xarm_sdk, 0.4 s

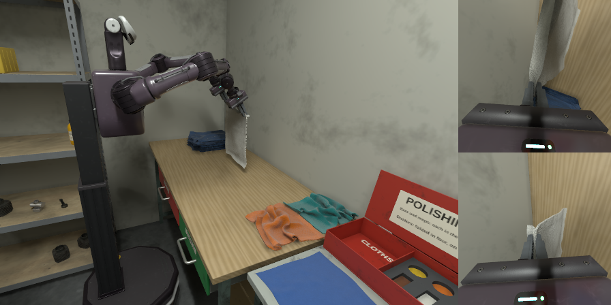R 674 -58 1192, 54 0 -84, -84 0 -54, 5. L 675 173 1232, 54 0 -84, -84 1 -54, 4. Base. Camera -4 -1195 1441, 43 83 -34, 89 -45 3
right.set_servo_cartesian([674.1, -57.9, 1192.0, -147.3, -0.1, -90.2])
right.set_gripper_position(38)
left.set_servo_cartesian([675.4, 173.3, 1232.3, -147.4, 0.3, -90.3])
left.set_gripper_position(32)
base.move(0.0, 0.0, 0.0)

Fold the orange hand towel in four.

right.set_servo_cartesian([598.2, -57.4, 1196.0, -153.0, 0.0, -90.1])
right.set_gripper_position(0)
left.set_servo_cartesian([598.6, 172.7, 1235.2, -153.3, 0.1, -90.4])
left.set_gripper_position(12)
base.move(0.1, -0.1, 0.0)
